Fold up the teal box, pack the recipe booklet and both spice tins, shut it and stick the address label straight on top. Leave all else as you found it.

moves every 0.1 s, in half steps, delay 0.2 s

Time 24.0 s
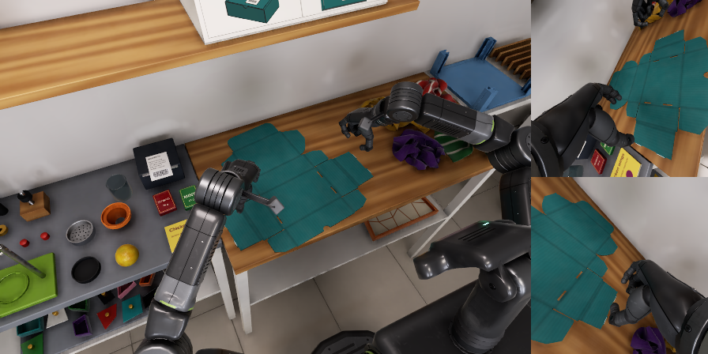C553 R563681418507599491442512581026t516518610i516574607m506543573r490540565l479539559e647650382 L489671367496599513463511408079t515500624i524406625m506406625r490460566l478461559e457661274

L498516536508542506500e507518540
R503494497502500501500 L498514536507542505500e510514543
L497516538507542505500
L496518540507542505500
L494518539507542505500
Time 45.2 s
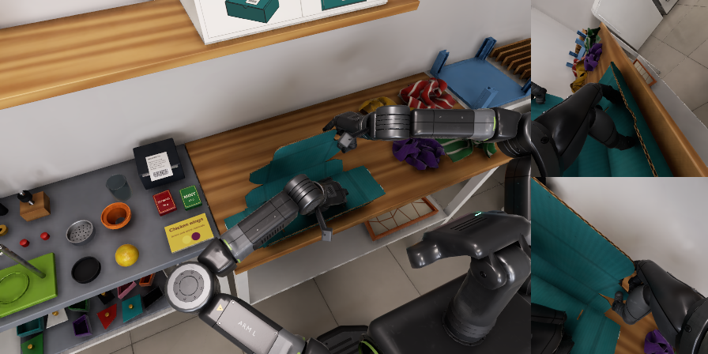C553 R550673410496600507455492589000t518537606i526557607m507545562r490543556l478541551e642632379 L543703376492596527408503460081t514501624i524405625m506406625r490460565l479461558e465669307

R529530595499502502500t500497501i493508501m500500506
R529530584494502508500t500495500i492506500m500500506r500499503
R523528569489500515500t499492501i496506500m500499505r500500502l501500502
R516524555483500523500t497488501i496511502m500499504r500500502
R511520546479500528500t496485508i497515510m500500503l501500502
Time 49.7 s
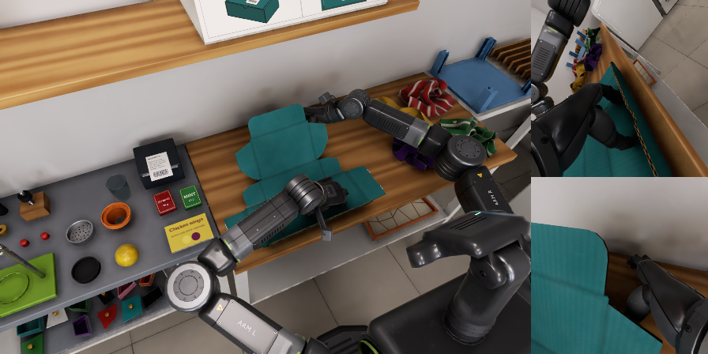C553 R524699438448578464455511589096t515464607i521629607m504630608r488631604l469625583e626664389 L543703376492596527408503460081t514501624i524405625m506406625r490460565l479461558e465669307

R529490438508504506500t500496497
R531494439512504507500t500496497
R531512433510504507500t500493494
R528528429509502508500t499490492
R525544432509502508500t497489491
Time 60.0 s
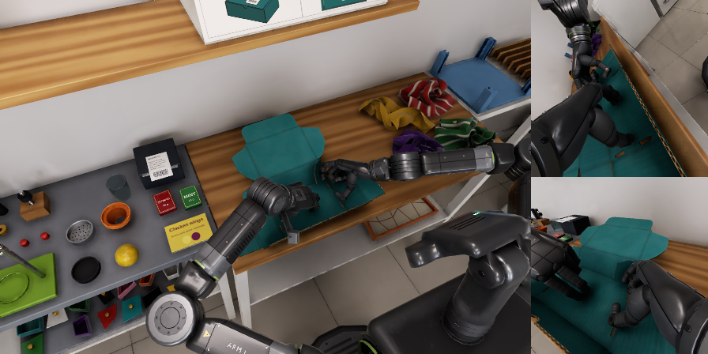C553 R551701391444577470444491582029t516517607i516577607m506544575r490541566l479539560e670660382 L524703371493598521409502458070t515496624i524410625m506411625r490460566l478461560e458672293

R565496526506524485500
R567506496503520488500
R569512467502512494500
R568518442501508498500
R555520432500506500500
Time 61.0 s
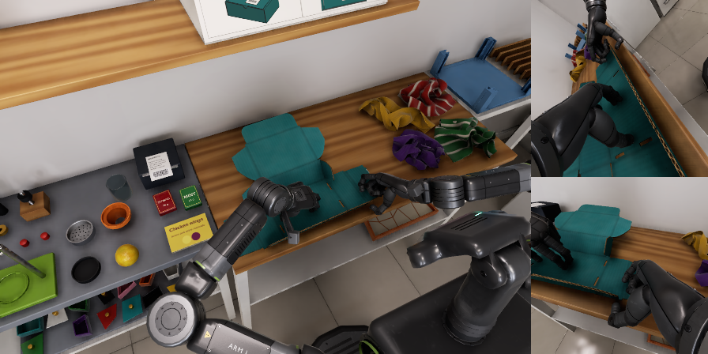C553 R570704381445583488468492594028t516517607i516577607m506544575r490541566l479539560e683661376 L524703371493598521409502458071t515496624i524410625m506411625r490460566l478461560e458672294

R445486546500502500500
R437488525500486500500e447482523
R435490505500472500500e451484518 Lt504494500
R431494488500464500500e455486518 Li500501500
R432502477500464500500e448492519
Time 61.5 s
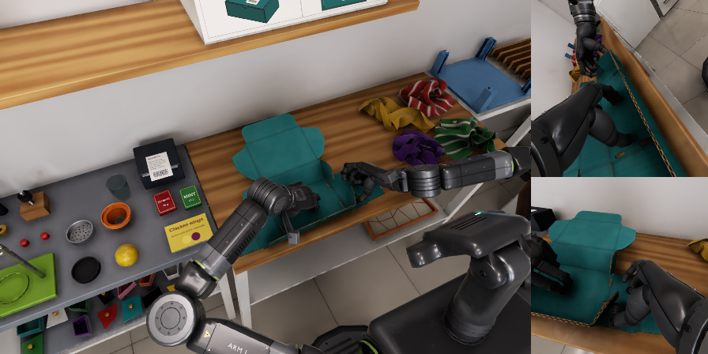C553 R557700389446583486464492593029t515517607i516577607m506544575r490541566l479539560e671657382 L524703371493598520409502458071t515496624i524410625m506411625r490460566l478461560e458671293

R435508468500470500500t501500499
R444510458500480500500 Li500502501
R464510467500490500500i500501500 Lt504494501
R486504483502496501500
hold
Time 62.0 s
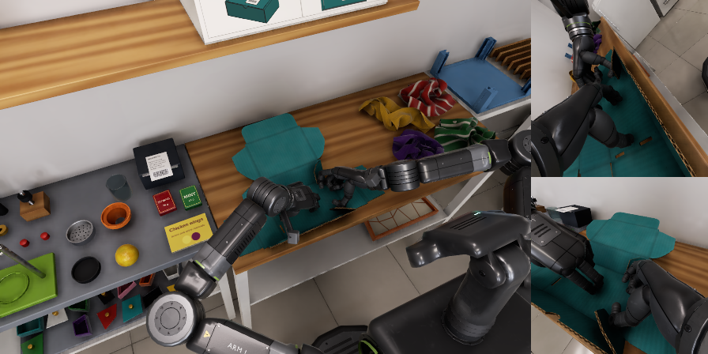C553 R543702382451583474444493583028t516517606i516577607m506544575r490541566l479539560e659656386 L524703371493598521409503458071t515496624i524410626m506411625r490460566l478461560e458672293

hold
Rt500499500
R505496504
R518488519500504500500 Lt505494501
R530476532500508500500 L501514498i500502500
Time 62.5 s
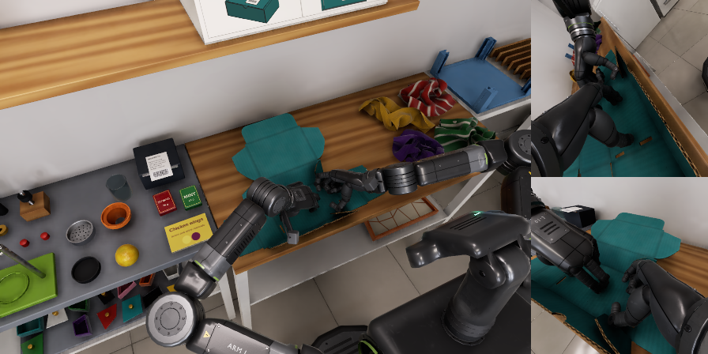C553 R543702381450583475444492582028t516517606i516577607m506544575r490541566l479539560e659657386 L524703371493598521409503458070t515496624i524410626m506411625r490460566l478461560e458672293

R536460537498510499500t500499500i499500500 L500482500
R533446534498508499500e535470480 L500446500i501503500e503474503
R524426521i498502501e524460480 L502410501t502499500i500501500e506458507
R509416504501502498500t499497502i499504502e507456483 L501404494502498496500t497504499i500499499e507458505
R491440490505498489500t499492510i499509511e476458494 L491424492505492489500t496505499i500499500
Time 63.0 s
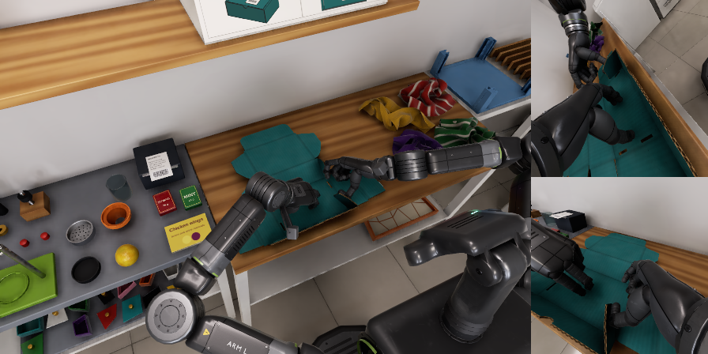C553 R550692389449583477448492585029t516517607i516577608m506544575r490541566l479539560e666651382 L523695372494598520409503458064t519490625i524412626m506411625r490460566l478461560e459667294

R473474482510492478500t499489515i499510517e447454501 L472448490509486480500i500499500
R463494480515488471500t500489514i500511514 L441470485510482472500
R462498477515488471500t501493508 L417480480512480468500t499501500
R465498476514490473500 L400486474511482470500
R466496477515490471500 L392488473511482474500e484528401
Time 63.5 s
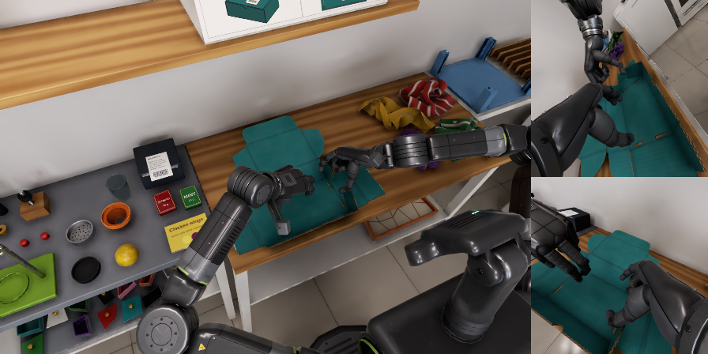C553 R545684385465592481442495581050t516503623i515592625m506544575r490541566l479539560e655641381 L514682369508596526417521449069t515495624i524411626m506411625r490460566l478461560e455668283

R466496477515490471500t500499500 L390494472510484478500e492520414
R469498480513490475500t499499500 L389494474510486478500e497516422
R481502488509494484500 L392500473507488479500
R495500496t499499500 L401498477507488483500
R504498500500500500500 L439500485504492491500
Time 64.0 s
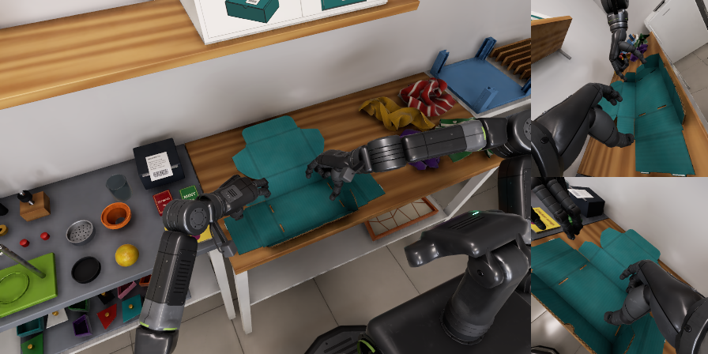C553 R537684381487599490435499576051t516502624i515592626m506544575r490541566l479539560e639632379 L487680363523590536430542441070t515496624i524411626m506411625r490460566l478461560e453674262

hold
hold
hold
L503498499
hold
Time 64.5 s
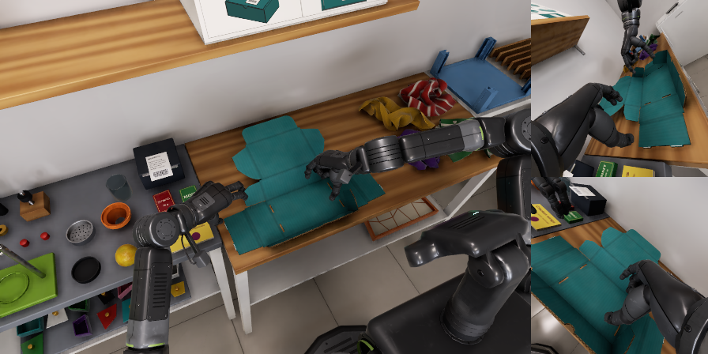C553 R538684381487599490435499576052t515501624i515592626m506544575r490541566l479539560e639632379 L479680361526589539434545440070t515496624i524411626m506411625r490460566l478461560e453675258

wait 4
Lt500502500i499497500m500507498
Lt500507500i496491500m499526489
Lt500513499i494486499m499539471
Lt500514499i494490499m500536459
Li495493498m501520465
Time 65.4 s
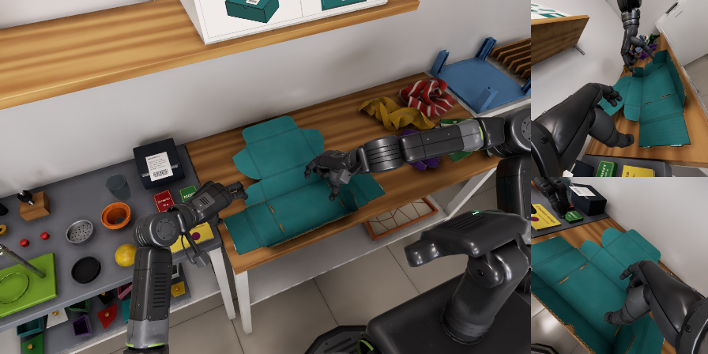C553 R538684381487599490435499576052t515501624i515592626m506544575r490541566l479539560e639632379 L479680361526589539434545440069t515500624i521405626m505428619r490460566l478461560e453675258

hold
Lm500502493
Lm500500495
hold
hold
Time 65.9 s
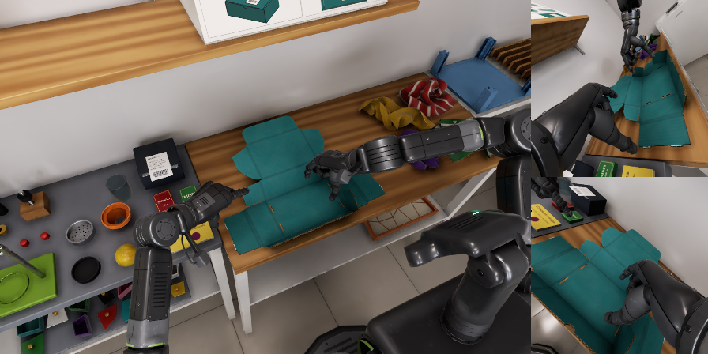C553 R538684381487599490435499576052t515501624i515592626m506544575r490541566l479539560e639632379 L479681361526589539434545440071t515512623i515395624m506457578r490460566l478461560e453675258

hold
R503510499 L501506507493494495500t500498501i500502501
R504522500 L501514513488488488500t500496501i500504501
R504530500 L501520518483484484500t500496501
R504530500 L501520518483482484500i500505501
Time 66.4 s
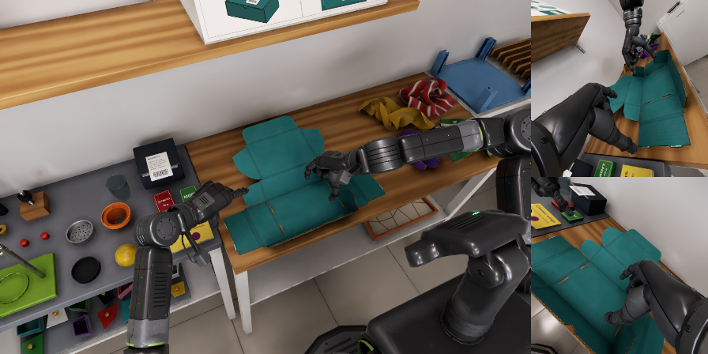C553 R538686381487599490435499576052t515501624i515592626m506544575r490541566l479539560e639633380 L479682362527589536438545436069t515510624i515396624m506456575r490460566l478461560e453675259

R503528499500502500500 L502520516483482484500t500498501i499504501
R504528500 L502520516483482484500t500493502i500509502m500500499r500500499l501500499
R503530499 L502522516483484484500t500499500i500503500r499500500l501500500
R503530499 L501522518483484484500t500498500i500503500
R503530499 L501522518483484484500t500500499i500501499
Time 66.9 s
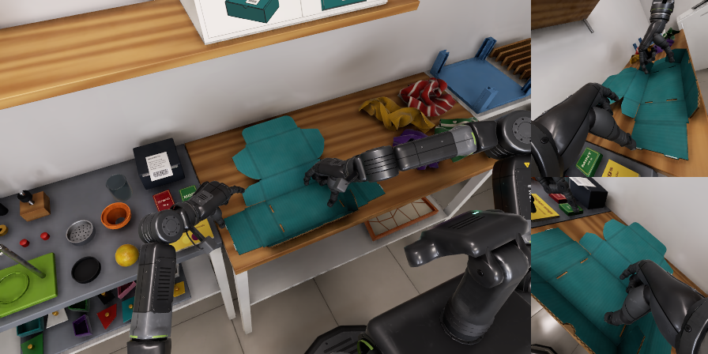C553 R538694381487599490436500577052t515501624i515592626m506544575r490541566l479539560e639636382 L479688366535589528455542421057t515504625i515406626m506456574r490460566l479461559e453676261

R503528499e494508504 L502520516485484485500t500496499i500503499
R504524500 L502520516485482485500i500504500m500500501
R503518499 L502520516484482487500t500496500i500505496
R503514499 L502520516482484486500t500495499
R503512499 L502520516483484484500t500494497i500505492e500496515
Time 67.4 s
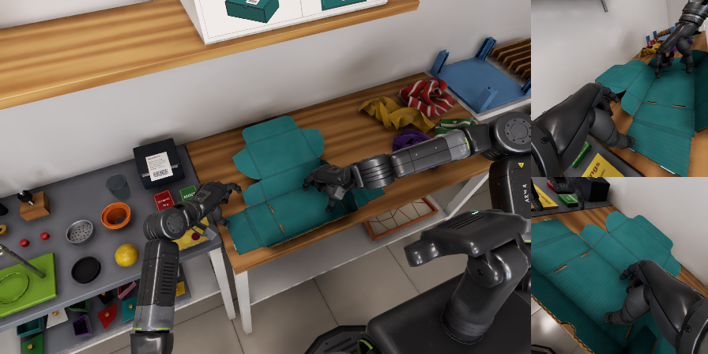C553 R538701381487599490436499577052t515501624i515592626m506544575r490541566l479539560e638639383 L479693370544587521472535411052t515500624i515411625m506456574r490460566l479461560e453677264

R502510501 L500520515483482484500t500495496
R503508499 L500520515485482485500t500495493i500504492
R503508499 L502520516485484485500t500497494i500502495
R503508499 L502522516483484484500t500495491i500504493
R503510499500502500500 L502522516483484484500t500495492
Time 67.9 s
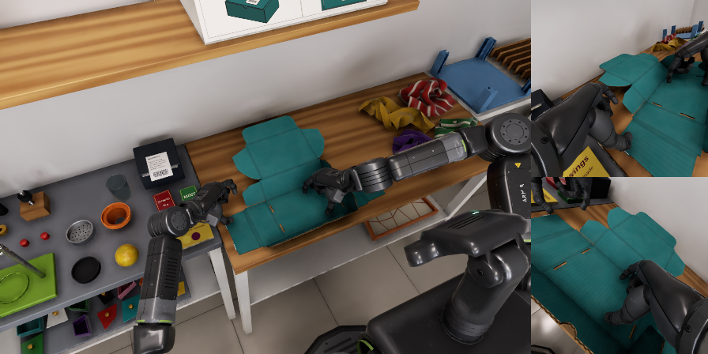C553 R538704381487599490436499577052t515501624i515592626m506544575r490541566l479539560e637640383 L479699374553583515489525404039t515491618i515418614m506456575r490460566l479461560e453677267

R503514499 L499522517484482487500t501495492i501504495
R503518499 L501522518484484487500t501495495
R504522500t500501501 L500520515484484487500t500496500i501504499m500500499r500500499l500500499
Rt500502501 L500514509490490489500t500498499i500501500r501500500l500501500
R505522498i500501500 L500504504t500497499i500504499r500500499l500500499
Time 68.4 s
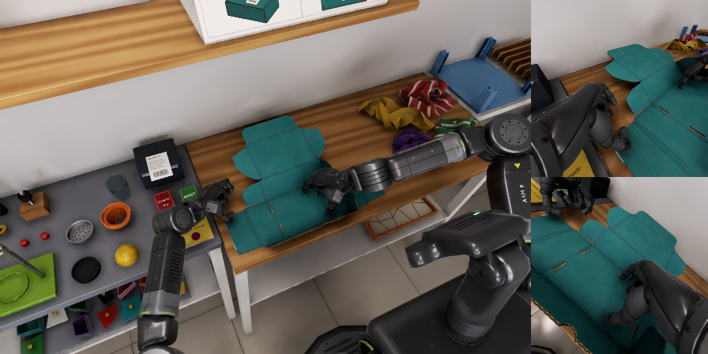C553 R538704381487599489436500577053t515500624i515591626m506544575r490541566l479539560e637641384 L480705378562578512505511401029t516484608i516423607m506456575r490460566l479461560e453678271

Rt500503500 Lt500500498i499499500r500499500l501500500
Rt500502500i500501500 Li500499500
Rt500506500i500495500m500500499r500500499l500500499 Lm500500501r500500501l500500501
Rt500510501i500491500m500500497r500500497l500500497
Rt500507501i500494500 L506498501
Rt500507501i500496501m500500497r500500497 L528496510499504502500
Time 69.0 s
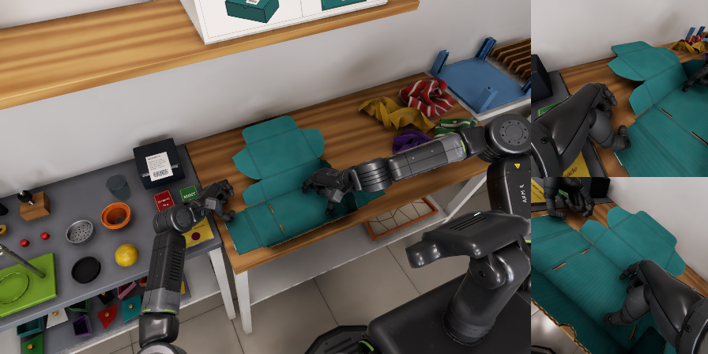C553 R538704381487599489436500577053t515500624i515591625m506544573r490541565l479539558e637641384 L479705379563576512507509401028t516483607i516423607m506456574r490460566l479461560e453678272

Rt500506501i500498501m500500497r500500497l500501498 L551496518499510502500
Rt500505501r500501498 L558492508500518500500
Rt500504500i500499500r500501500 L548490484500524500500
Rt500507501i500496500l500500501 L538482462500522500500e497492486
Rt500510501i500493500m500500499r500500499l500500499 L538476453500516500500
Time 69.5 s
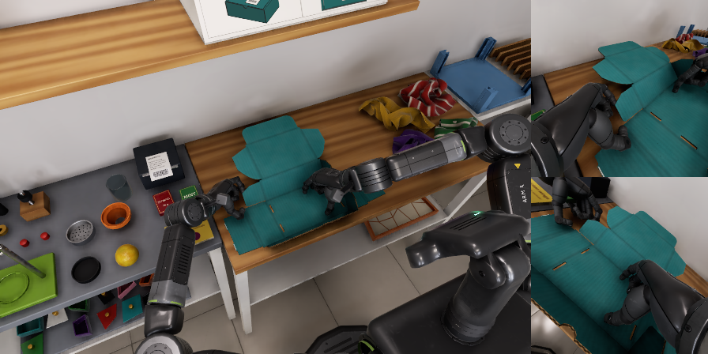C553 R538704381486598489436500577053t515500624i515591626m506544569r490541561l479540555e637641384 L489705379564577505497509400028t516483607i516423607m506456575r490460566l478461560e454679276

Rt500508501i500495500m500500498r500500498 L550470465500502500500
Rt500507500i500497500 L562472483500490500500
Rt500505500i500498500 L566478503500474500500
R505522498m500500501r500500501l501500501 L564490513500466500500
Rt500504501i500499501m500500502r500500502 L562500518500462500500
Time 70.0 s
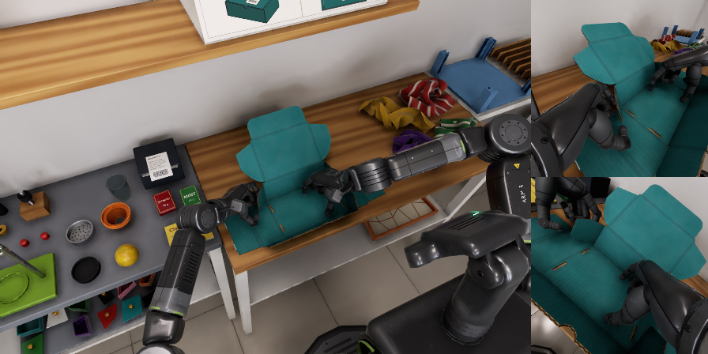C553 R538704381487599489436500577053t515500624i515591625m506544567r490541560l478540554e637641384 L501699373564577506499509400028t516483607i516424607m506456575r490460566l478461560e453676271

Rt500503501m500500503r500500503l500499502 L560510524500464500500
Rm500500503l500499502 L554524532500468500500i500499501e503486534
L544532539500474500500e505494544
Rt500506501i500496500 L527522529500484500500i500499501e504500532
Rt500509501i500493500m500500498r499500499l500501499 Le501502513
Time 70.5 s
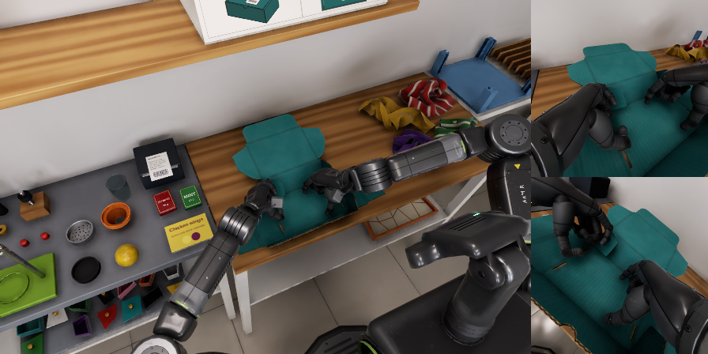C553 R538704381487599489436500577053t515500624i515591626m506544571r490541563l479539557e637641384 L513703380560577523526509404028t516483607i516423608m506456575r490460566l478461560e453672276

Rt500511501i500492500m500500497r499500497l501501498 L501502503500498500500
Rm500500497 L500500500
Rt500509501i500495501m500500497r500500497l500501498 Li499499499
Rt500507500i500497500m500500497r500501498l500501498
Rt500506500i500498500m500500499r500501499l500500499
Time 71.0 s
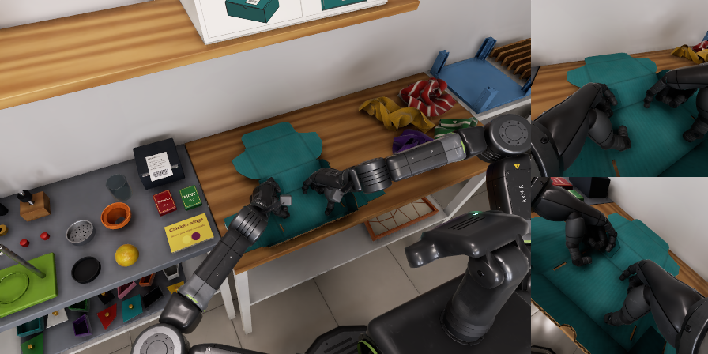C553 R538704381487599489436500577052t515500624i515590626m506544568r490541560l479540555e637641384 L515704382559577525529509405028t516483607i516423608m506456575r490460566l478461560e454672278

Rm500500501r500500501l501499501
Rt500505501m500500502
Rt500504501i500499500m500500503r500499502l500499502 L499500502
Rr500500502
Rm500500502r500500502l500500502 L502500501
Rt500503500i500500501m500500502r500500502
Rm500500502l501500502 Li499500501
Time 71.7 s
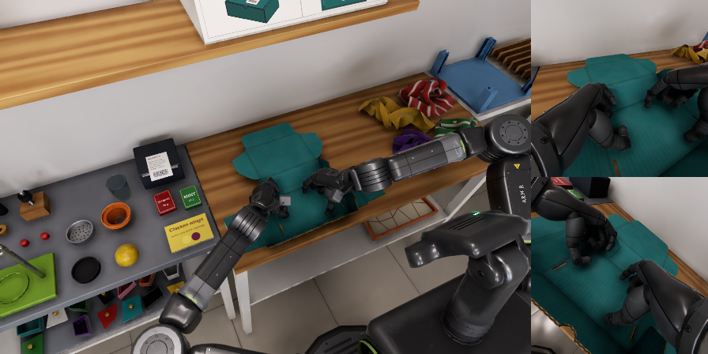C553 R538704381487599489436500577053t515500624i515591625m506544569r490541562l478540556e637641384 L514705382559577525529509405029t516483607i516423607m506456575r490460566l478461560e454673278

Ri500501500m500500502r500500502 L490488489500502500500
L467470470500508500500i500501500
Rm500500501 L448460454499506502500
Rt500502501 L439466443498498506500
L443480440495486511500
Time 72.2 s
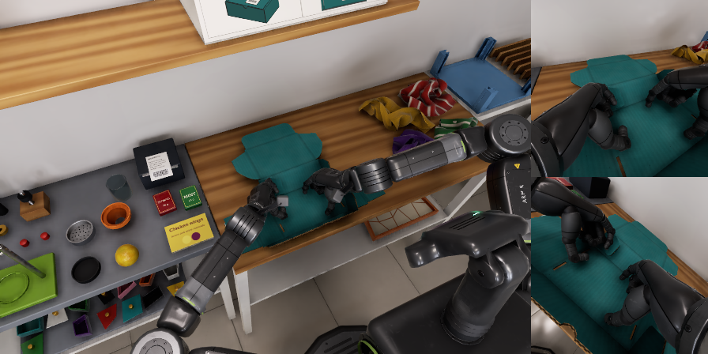C553 R538704381487599489436500577052t515500624i515591625m506544572r490541564l479540558e637641384 L510701378559577524527509404028t516483607i516423608m506456575r490460566l478461560e453672271

Rm500500501l500500501 L448488438492476514500
L464498432493476512500
L481512422497484507500
L495524415498492504500
L503532412499494502500
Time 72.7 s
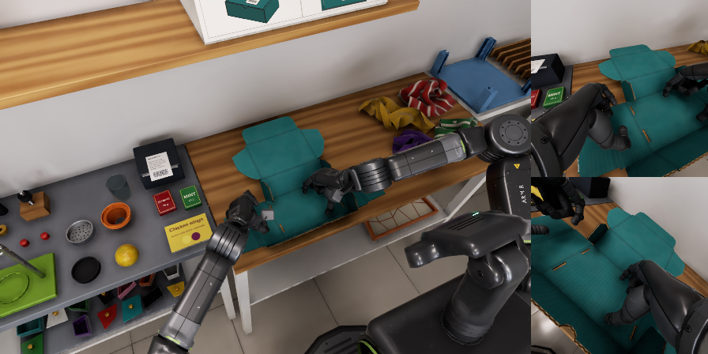C553 R538704381487599489436500577053t515500624i515590625m506544573r490541565l479540559e637641384 L498698363549582528539508408028t516483607i516423608m506456575r490460566l478461560e454672252

L523530432498490499500
L548520469498482499500
L547502512498478499500
L520486545500480500500e482486571
L496478564500486500500
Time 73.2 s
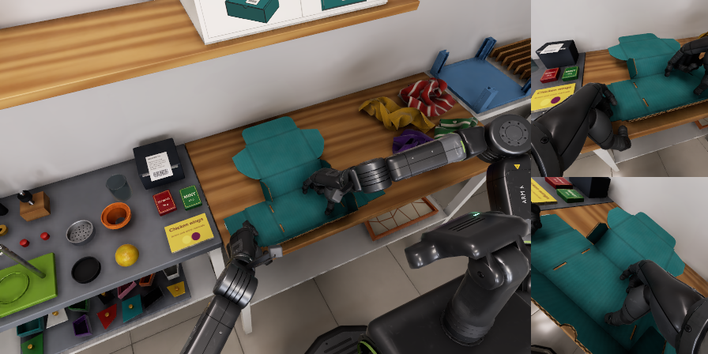C553 R538704381487599489436500577052t515500624i515591625m506544573r490541565l479540559e637641384 L503705348545583533549508413028t516483607i516423608m506456575r490460566l478461560e456673243

L496476570
L515480565500506500500
L534482556500522500500t501500500
L552490546500534500500
L559496539500536500500
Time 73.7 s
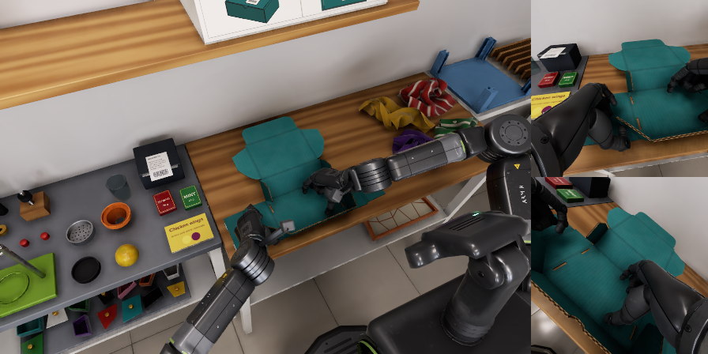C553 R538704381487599489436500577052t515500624i515591625m506544573r490541565l479540559e637641384 L505700362544583535553508415029t515483607i516423607m506456575r490460566l478461560e453670261

L567506531502532501500t502500500
L572514520502526501500e506494557
L561516509500516500500e505496544
L536508502500508500500
hold
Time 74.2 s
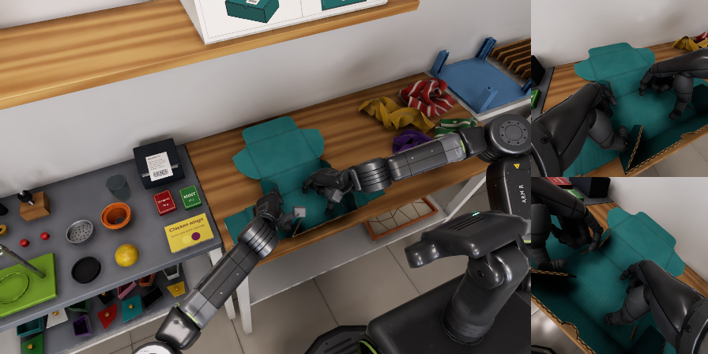C553 R538704381487599489436500577053t515500624i515590625m506544573r490541565l479540559e637641384 L520701370551583522529508405029t516483607i516423607m506456575r490460566l478461560e453669274

hold
hold
L479486498500496500500
L460474498500494500500
L451454496500492500500
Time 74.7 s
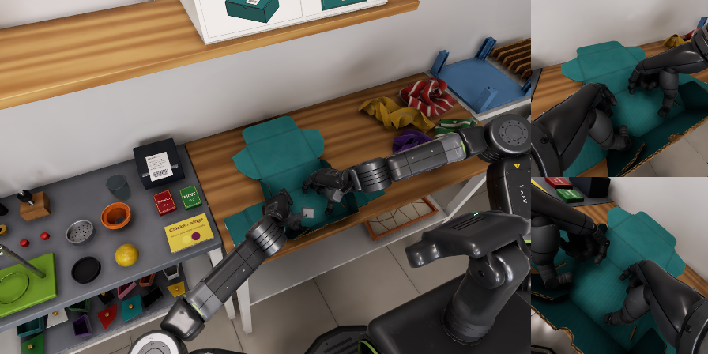C553 R538704381487599489436500577053t515500624i515590625m506544573r490541565l479540559e637641384 L522702370552583521527508404028t517483607i516423607m506456575r490460566l478461560e453669274

L460440496500492500500t499500499
L475422498t499500500
L486416498501500503500
L486440496504514506500
L483472493506528511500
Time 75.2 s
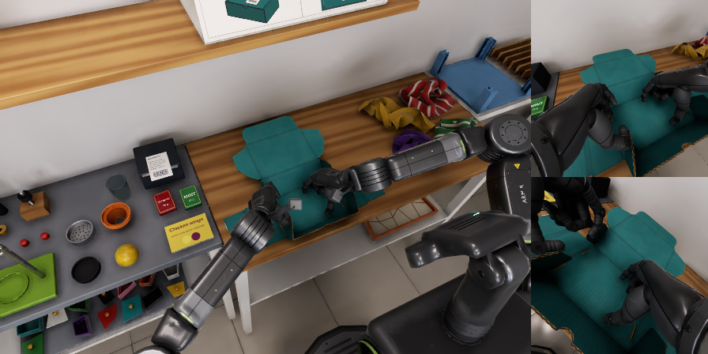C553 R538704381487599489436500577053t515500624i515591625m506544573r490541565l479540559e637641384 L512688369551583524532508406028t516483607i516423607m506456575r490460566l478461560e453665269

L480496491509538515500
L480500491511540516500
L478502490511540516500
L478500490511538516500e500506491
L479502489510538517500e501502498
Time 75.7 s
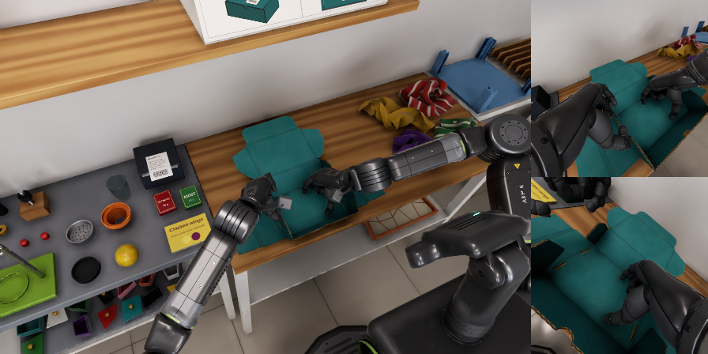C553 R538704381487599489436500577052t515500624i515591625m506544573r490541565l479540559e637641384 L508683367548586518510515402028t516483607i516423607m506456575r490460566l478461560e453666267

L481502489510540517500
L479504489511540516500
L478504490511540516500
L478504490510538517500
L481506489508538517500
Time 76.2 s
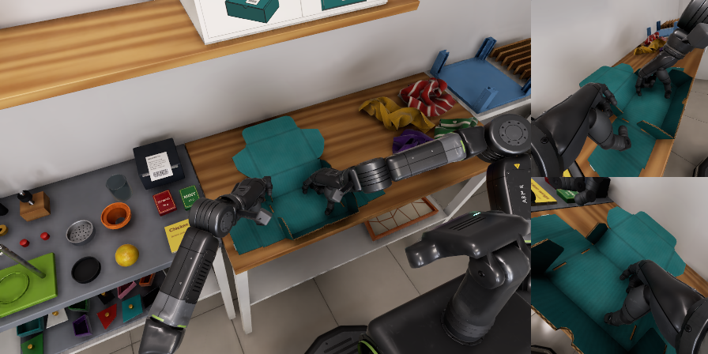C553 R538704381487599489436500577053t515500624i515591625m506544573r490541565l479540559e637641384 L502684364540591510472523407028t516483607i516423607m506456575r490460566l478461560e453669266

L479506489509538515500
L479508489509540515500
L477508488511540516500
L479510489510540517500
L477508488510538517500e502496516
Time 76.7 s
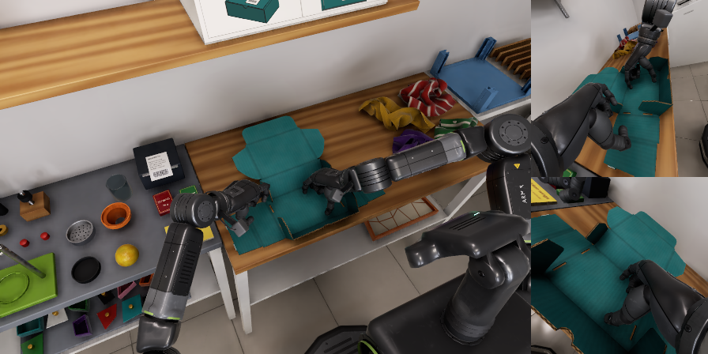C553 R538704381487599489436500577053t515500624i515591625m506544573r490541565l479540559e637641384 L496686361530595506440524424028t516483607i516423607m506456575r490460566l478461560e453671270

L479510489510538517500
L477510488511538516500
L477518488508538517500
L468538484503528519500
L464560482498518519500
